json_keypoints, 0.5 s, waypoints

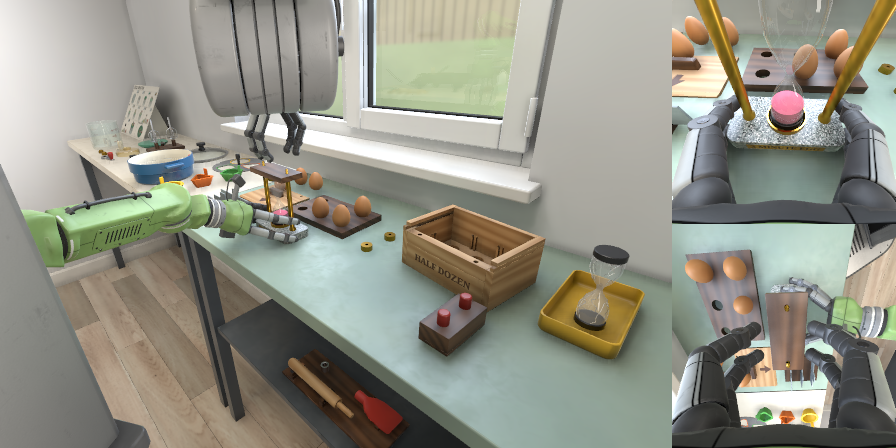R 537 14 200, 0 0 -100, -83 55 0, 51, tips 19 -33 146, 18 34 147, -18 34 147, -18 -33 146. L 533 40 30, 77 -48 -42, -52 -85 0, 102, tips 18 63 149, 18 -55 151, -18 -73 146, -18 79 144. Base. Camera -190 -322 390, 87 25 -43, 26 -96 -4
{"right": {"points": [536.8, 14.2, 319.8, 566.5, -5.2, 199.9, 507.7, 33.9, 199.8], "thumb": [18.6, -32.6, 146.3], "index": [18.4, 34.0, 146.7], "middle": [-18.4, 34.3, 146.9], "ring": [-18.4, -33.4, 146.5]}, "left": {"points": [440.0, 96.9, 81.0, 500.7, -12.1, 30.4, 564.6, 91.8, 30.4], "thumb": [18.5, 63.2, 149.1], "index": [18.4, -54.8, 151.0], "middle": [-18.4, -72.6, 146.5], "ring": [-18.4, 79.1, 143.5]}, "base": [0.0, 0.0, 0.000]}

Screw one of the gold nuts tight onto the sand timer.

{"right": {"points": [516.5, -95.4, 319.8, 533.6, -106.5, 199.8, 500.1, -84.7, 199.7], "thumb": [18.6, -22.1, 144.8], "index": [18.4, 19.1, 144.1], "middle": [-18.4, 19.4, 144.3], "ring": [-18.4, -18.7, 143.9]}, "left": {"points": [439.8, 96.3, 81.0, 504.6, -6.2, 30.6, 560.5, 84.7, 30.6], "thumb": [18.5, 58.4, 150.1], "index": [18.4, -36.7, 152.0], "middle": [-18.4, -48.5, 152.5], "ring": [-18.4, 44.3, 152.4]}, "base": [0.0, 0.1, 0.000]}
